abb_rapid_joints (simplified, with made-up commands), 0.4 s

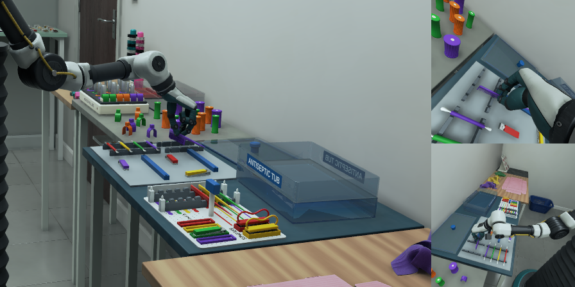R joints 27 3 68 -11 -61 24, 589 -289 62, -1 1 -100, 93 -37 -2, 0, tips 14 40 124, 24 53 126, 7 55 125, -10 40 63, -21 39 57. Torso joints 448. Base. Camera -820 -1747 542, 71 66 -24, 69 -72 6
MoveAbsJ [26.8,2.8,67.7,-11.3,-60.7,23.7], v10, fine, tool0;
g_MoveTo 0.0;
Set_thumb [14.4,39.7,124.1];
Set_index [23.7,53.2,126.0];
Set_middle [6.5,55.2,125.2];
Set_ring [-10.0,40.1,63.1];
Set_little [-20.9,39.5,56.9];
Set_torso [447.7];
Set_base [0.0,0.0,0.0];

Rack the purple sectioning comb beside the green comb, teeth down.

MoveAbsJ [18.0,17.8,82.2,5.2,-66.4,20.2], v300, fine, tool0;
Set_thumb [16.6,50.3,120.1];
Set_index [22.2,46.7,123.6];
Set_middle [5.8,49.7,122.6];
Set_ring [-9.9,40.1,59.6];
Set_little [-21.0,40.1,53.9];
Set_base [0.0,-0.1,0.0];
